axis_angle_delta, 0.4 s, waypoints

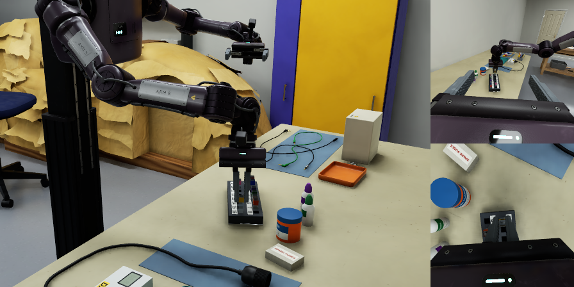R 646 -303 68, 12 -29 -95, -93 -37 0, 12. L 482 172 332, 24 -97 -8, -97 -24 -1, 110. Camera 965 -1260 555, -36 87 -33, 92 38 2

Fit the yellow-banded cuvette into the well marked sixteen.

right position: 0.0 0.0 -0.4; gripper: 0.8
left position: 0.0 0.0 0.0; rotation: 0.66 -0.70 0.28 0.1
